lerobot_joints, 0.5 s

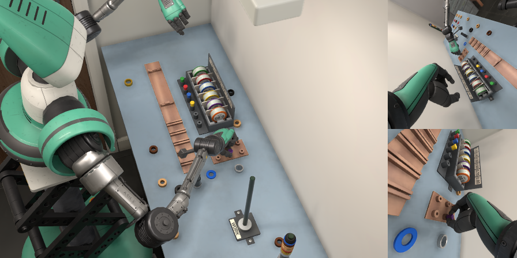R joints 36 56 -50 108 43 -41 -22, 533 -203 32, 42 -23 -88, 49 87 0, 1, tips 15 35 124, 17 58 125, 6 44 66, -10 40 59, -21 40 53. L joints 56 33 -15 96 80 -100 -70, 540 183 285, 40 -7 -91, 17 98 0, 16, tips 15 -25 124, 15 -68 126, 6 -44 74, -10 -40 66, -21 -39 60. Torso joints 243. Base. Camera -47 -1054 1540, 27 53 -80, 89 -46 0
{"right_j1.pos": 36.3, "right_j2.pos": 56.5, "right_j3.pos": -49.8, "right_j4.pos": 108.1, "right_j5.pos": 43.0, "right_j6.pos": -41.3, "right_j7.pos": -21.9, "right_grip.pos": 1, "right_thumb_x.pos": 15.1, "right_thumb_y.pos": 35.0, "right_thumb_z.pos": 123.9, "right_index_x.pos": 16.9, "right_index_y.pos": 58.2, "right_index_z.pos": 125.3, "right_middle_x.pos": 6.3, "right_middle_y.pos": 43.8, "right_middle_z.pos": 66.1, "right_ring_x.pos": -10.1, "right_ring_y.pos": 40.3, "right_ring_z.pos": 58.5, "right_little_x.pos": -21.1, "right_little_y.pos": 39.9, "right_little_z.pos": 52.9, "left_j1.pos": 56.1, "left_j2.pos": 32.6, "left_j3.pos": -14.9, "left_j4.pos": 95.9, "left_j5.pos": 80.0, "left_j6.pos": -100.5, "left_j7.pos": -70.3, "left_grip.pos": 16, "left_thumb_x.pos": 15.3, "left_thumb_y.pos": -25.3, "left_thumb_z.pos": 124.3, "left_index_x.pos": 15.0, "left_index_y.pos": -68.3, "left_index_z.pos": 125.7, "left_middle_x.pos": 6.2, "left_middle_y.pos": -43.7, "left_middle_z.pos": 73.9, "left_ring_x.pos": -9.8, "left_ring_y.pos": -40.2, "left_ring_z.pos": 65.6, "left_little_x.pos": -21.0, "left_little_y.pos": -38.7, "left_little_z.pos": 59.8, "t1.pos": 242.5, "forward.pos": 0.0, "left.pos": 0.0, "turn_left.pos": 0.0}

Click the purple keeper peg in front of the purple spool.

{"right_j1.pos": 40.8, "right_j2.pos": 52.7, "right_j3.pos": -50.5, "right_j4.pos": 112.9, "right_j5.pos": 44.6, "right_j6.pos": -48.0, "right_j7.pos": -23.0, "right_grip.pos": 0, "right_thumb_x.pos": 18.3, "right_thumb_y.pos": 51.6, "right_thumb_z.pos": 117.8, "right_index_x.pos": 18.9, "right_index_y.pos": 41.2, "right_index_z.pos": 118.2, "right_middle_x.pos": 6.3, "right_middle_y.pos": 44.9, "right_middle_z.pos": 62.8, "right_ring_x.pos": -9.7, "right_ring_y.pos": 42.0, "right_ring_z.pos": 56.3, "right_little_x.pos": -21.4, "right_little_y.pos": 41.6, "right_little_z.pos": 50.5, "left_j1.pos": 56.1, "left_j2.pos": 32.6, "left_j3.pos": -14.9, "left_j4.pos": 95.9, "left_j5.pos": 80.1, "left_j6.pos": -100.5, "left_j7.pos": -70.4, "left_grip.pos": 16, "left_thumb_x.pos": 15.5, "left_thumb_y.pos": -25.6, "left_thumb_z.pos": 124.2, "left_index_x.pos": 14.8, "left_index_y.pos": -68.1, "left_index_z.pos": 125.6, "left_middle_x.pos": 6.1, "left_middle_y.pos": -43.3, "left_middle_z.pos": 73.7, "left_ring_x.pos": -9.9, "left_ring_y.pos": -40.2, "left_ring_z.pos": 65.4, "left_little_x.pos": -20.6, "left_little_y.pos": -38.6, "left_little_z.pos": 59.8, "t1.pos": 242.5, "forward.pos": 0.0, "left.pos": -0.1, "turn_left.pos": 0.0}
